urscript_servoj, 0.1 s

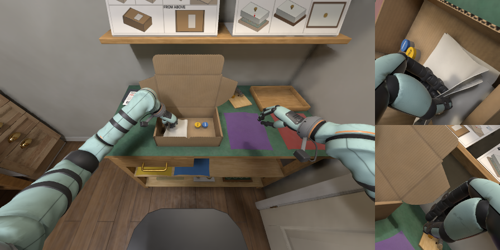R joints 3 60 13 140 71 -61 35, 437 -266 200, 45 21 -86, 78 37 50, 1, tips 12 33 104, 18 46 105, 3 47 105. L joints 52 29 -31 90 90 -100 -18, 536 89 43, 21 18 -96, 0 98 18, 3, tips 13 -31 104, 18 -47 105, 3 -47 105. Torso joints 221. Base. Head 0 43. Camera 154 -1 537, 62 0 -79, 0 -100 0
servoj([0.0490, 1.0418, 0.2320, 2.4475, 1.2325, -1.0594, 0.6105]) # right
rq_move(251) # right
set_thumb([0.012, 0.033, 0.104]) # right
set_index([0.018, 0.046, 0.105]) # right
set_middle([0.003, 0.047, 0.105]) # right
servoj([0.9003, 0.4999, -0.5371, 1.5662, 1.5774, -1.7467, -0.3219]) # left
rq_move(245) # left
set_thumb([0.013, -0.031, 0.104]) # left
set_index([0.018, -0.047, 0.105]) # left
set_middle([0.003, -0.047, 0.105]) # left
set_torso([0.221])
set_base([0.000, 0.000, 0.0000])
set_head([-0.0016, 0.7512])

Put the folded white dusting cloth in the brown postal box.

servoj([0.0494, 1.0427, 0.2329, 2.4481, 1.2332, -1.0602, 0.6117]) # right
rq_move(252) # right
set_middle([0.004, 0.046, 0.105]) # right
servoj([0.9127, 0.5312, -0.5017, 1.5995, 1.6479, -1.7725, -0.2992]) # left
rq_move(185) # left
set_thumb([0.013, -0.020, 0.104]) # left
set_index([0.018, -0.058, 0.105]) # left
set_middle([0.003, -0.058, 0.105]) # left
set_base([0.000, 0.000, -0.0001])
set_head([-0.0034, 0.7510])
